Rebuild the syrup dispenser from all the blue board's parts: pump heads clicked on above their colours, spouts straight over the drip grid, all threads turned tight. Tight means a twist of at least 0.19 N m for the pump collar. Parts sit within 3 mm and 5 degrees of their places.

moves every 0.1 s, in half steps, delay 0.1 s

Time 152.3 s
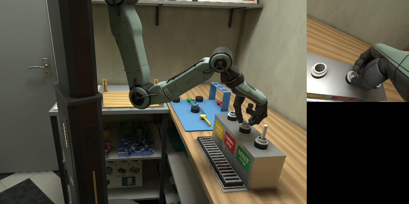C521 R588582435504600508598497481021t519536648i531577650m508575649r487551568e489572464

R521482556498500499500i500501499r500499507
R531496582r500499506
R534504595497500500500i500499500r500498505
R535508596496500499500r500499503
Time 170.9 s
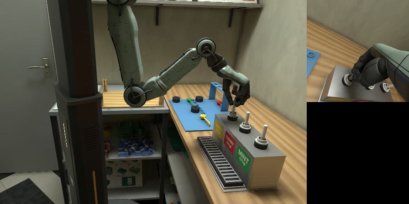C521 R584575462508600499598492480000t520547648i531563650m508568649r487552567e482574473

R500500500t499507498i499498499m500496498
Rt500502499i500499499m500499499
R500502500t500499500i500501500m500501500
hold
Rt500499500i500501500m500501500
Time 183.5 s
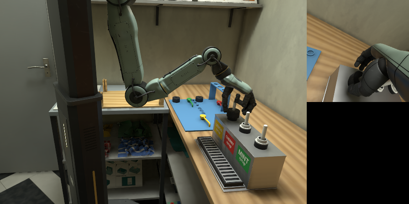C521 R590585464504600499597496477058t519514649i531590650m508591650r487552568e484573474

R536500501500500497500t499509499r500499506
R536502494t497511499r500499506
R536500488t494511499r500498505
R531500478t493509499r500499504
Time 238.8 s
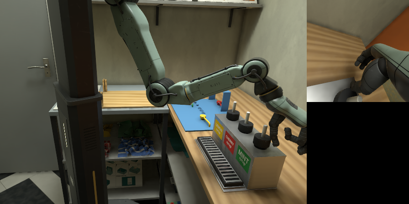C521 R605586398504600497583496445049t517526648i531594650m508594650r487548580e507564452

R462502500t499492501
R466500511t501492501
R469502519t503492501
R475502521t505493501
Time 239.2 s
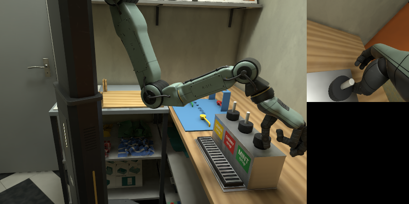C521 R598586397504600497584495445053t514522648i531594650m508594650r487548580e502566453

R480502525t506494500
R487500528t508496500
R495500532t508498500
R502500533t508501500
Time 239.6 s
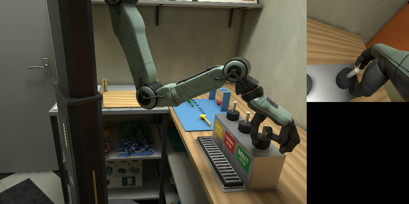C521 R593587401504600497584495445061t515514648i531594650m508594650r487548580e497568457

R510500532t507503500
R518500528t506505500
R525500523t504507500
R530500514t503508500
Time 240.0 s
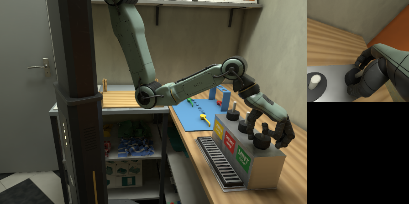C521 R594587408504600497584495446063t521512649i531594650m508594650r487548580e496569459

R533498507t501509500
R534498499t500510500
R533500491t498510500
R530500483t496510500
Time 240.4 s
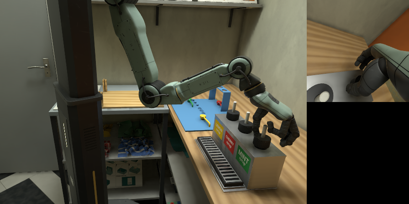C521 R600587410503600497584496445060t525514649i531594650m508594650r487548580e500568459

R528498479t494509499
R524498471t492506499
R516500464t493503499
R506498461t492500500
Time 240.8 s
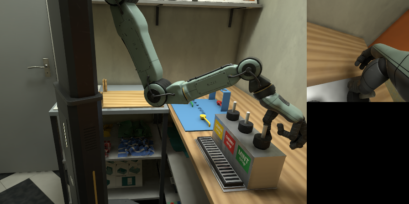C521 R606587406503600497583496445050t524524649i531594650m508594650r487548580e506565456

R495500459t493497500
R481500464t494495500
R469500472t496493500
R463500485t497492500
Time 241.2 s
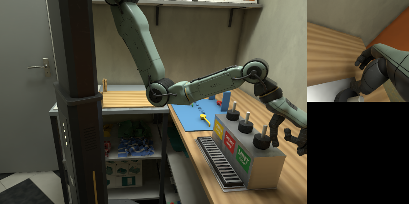C521 R605587398503600497583496445049t518526648i531594650m508594650r487548580e507564452

R463500498t499491500
R466500511t501491501
R468502517t503491501
R474502523t505492501
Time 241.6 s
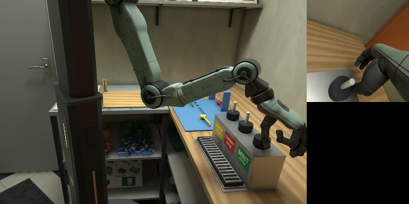C521 R598587397504600497584495445053t514521648i531594650m508594650r487548580e501566453

R480502525t506494501
R486500527t507496500
R489500530t507499500
R492500538t507501500
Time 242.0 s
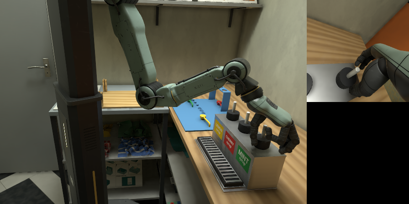C521 R593587401504600497584495445061t516514649i531594650m508594650r487548580e497569457

R494498545t505503500
R497498529t501504500
R498500509t498504500
Rt497503500
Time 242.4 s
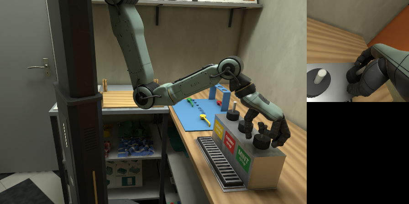C521 R591587409504600497584495445059t522515649i531594650m508594650r487548580e494570461

hold
Ri500499500m500499500
Rt500504500i500495500m500495500
R502500501500502500500t500505500
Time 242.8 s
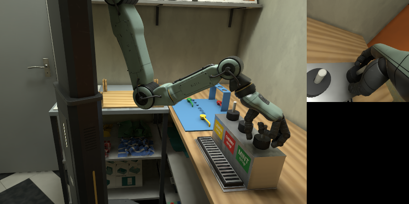C521 R591587409504600497584495445057t520518649i531594650m508594650r487548580e494570461

R500500500500504500500i500495500m500495500
R500500500500506500500t500504500i500495500m500495500
R500500500500522500500t500499500i500499500m499500500
R499500502500544500500t500506499i500497499m500498499r500500499
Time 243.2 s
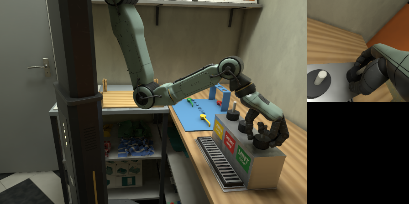C521 R591587409504600497582495443048t520522649i531589650m508589650r487548580e494570461

R500500503500560500500t501514498i499495499m500495498r500500496
R502500501500568500500t501519496i499491498m500491497
R502500501500574500500t502517497r500500496
R503500500499580502500t502518497i499490499m500489498r500500497
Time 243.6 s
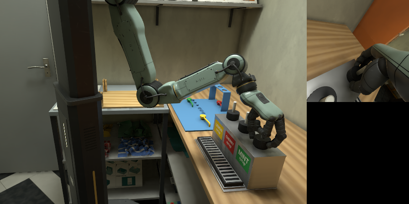C521 R591587409503600496551495414045t519524648i531588650m508588649r487548576e498569463

R503498500499572502500r500500497
R503498500499556502500m500490498r500500497
R500498500499536502500i498491498r500501497
hold
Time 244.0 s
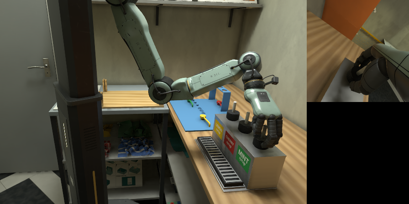C521 R591587409500600495501495400044t518524648i531586650m508588650r487549573e510564464

R499498502500504500500t505519496r500501497
hold
hold
Rt503509499i499496499m500495499
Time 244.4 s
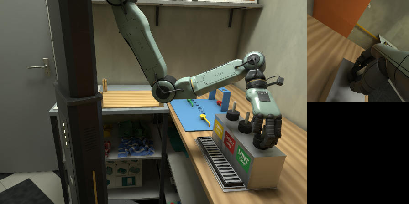C521 R591587409500600495494495400044t517524648i531586650m509588650r487550569e512564464

R500500500500498500500t499500500i500499500m500499500r500500501
Rt500499500i500501500m500501500
R499498502500494500500t500499500
R499500502500474500500i500501500m500501500
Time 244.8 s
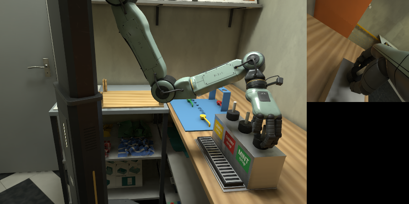C521 R592587409500600495496495400047t517522649i531588650m509589650r487550570e511564464

R499500502500452500500t500499500i500501500m500501500
R497500500500436500500t500495500i500505500m500505500r500500501
R496498499500426500500t501496500i499505500r500499505
R498500499500426500500m500503500r500499507
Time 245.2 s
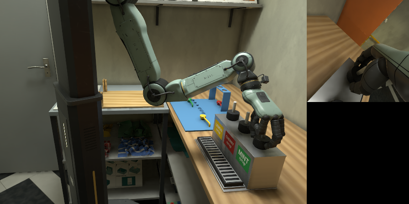C521 R591587409501600495535495407053t517520649i531591650m508592650r487550570e503567464

R498500499501428498500t502500500i500501500r500499507
R498500499501428498500m500499500r500500505
R498500499500430497500r500500503
R498500499501432498500
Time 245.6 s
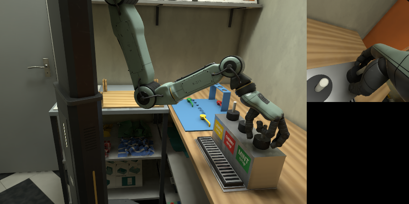C521 R591587409503600496580495440056t519519649i531594650m508594650r487549578e495570462

R498500499501430498500
R500500497501430498500
R500500497502428501500
R500498497502424501500
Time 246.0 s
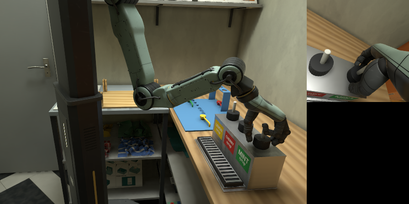C521 R591587409505600498599495489056t519519649i531593650m508593650r487549579e495569456

R500500497503424500500
R500500497503438500500
R501498498503456500500
R500498500502476501500
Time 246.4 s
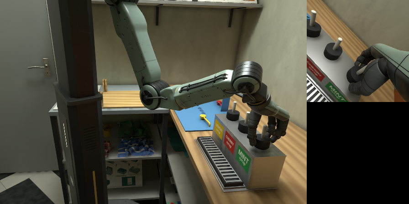C521 R591587409505600501592495539056t519519649i531593650m508593650r487549579e502564445

hold
hold
hold
Ri500499500m500499500
Rt500504500i500496500m500495500
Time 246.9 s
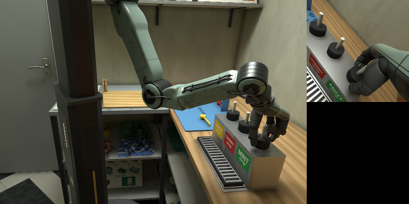C521 R591587409504600502589495545056t519519649i531593650m508593650r487549579e504562443

R500500500500502500500t500505500i500494500m500494500
R500500500500504500500m500494500
R499500502500508500500t500504500i500494500m500499500
R499500502500526500500t500502500i499498500m500497499
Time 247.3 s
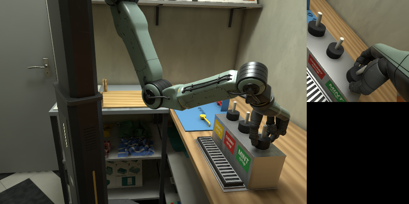C521 R591587409504600502590495543047t519522649i531589650m509589651r487549579e504562443

R499500502500548500500t501510499i499495499m499494498r500500498
R499500502500564500500t502517497i499493498m499490497r500500496
R499500502498572499500t503519496i499491498m499490497
R500500500498574499500t505520496i498490498m500488497r500500496
